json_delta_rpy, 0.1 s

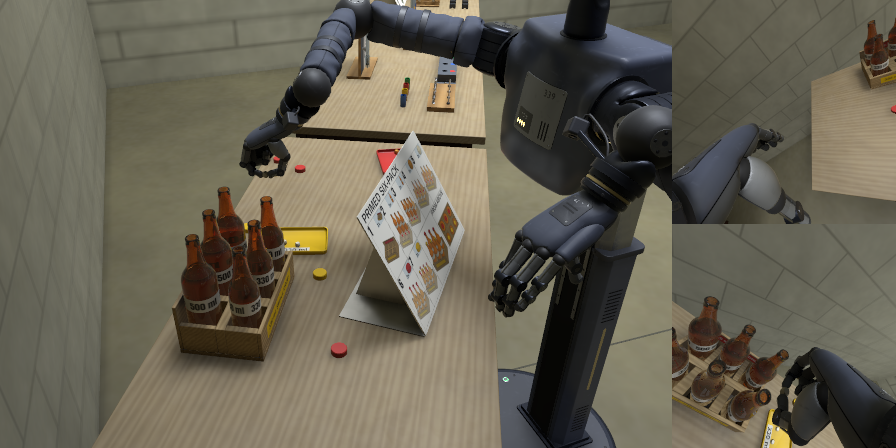R 612 -207 284, -1 0 -100, 86 -50 -1, 2, tips 17 34 107, 18 57 108, 6 44 66, -10 41 59, -22 41 54. L 403 412 400, 0 0 -100, -100 0 0, 96, tips 15 12 123, 21 -106 124, 4 -106 125, -13 -107 122, -28 -104 102. Base. Camera 848 918 903, -27 -79 -54, -94 34 -2

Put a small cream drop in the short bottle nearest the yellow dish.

{"right": {"position": {"x": 1.1, "y": 1.1, "z": -10.2}, "grip": 0.00}}
